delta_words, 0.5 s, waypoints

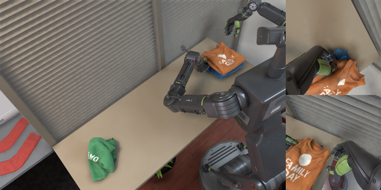R 426 1140 1295, -12 90 -42, -63 26 73, 42, tips 15 18 124, 21 75 125, 4 75 125, -13 76 121, -27 78 109. L 254 1234 1175, 72 35 60, 36 -93 11, 0, tips 15 -44 123, 21 -58 126, 4 -56 124, -13 -51 122, -28 -53 109. Base. Camera 1290, -9 79 60, 99 12 0

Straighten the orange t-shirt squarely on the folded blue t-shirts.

R right 19 down 32 away 8 tipaway 3 cw 2 tipleft 4 open 14t500491500i500509500m501509500r500509500l500509500 L left 1 up 7 near 1 tipnear 2 tipleft 2t501491496i500511496m500502499r500500500l500500500 B500500500
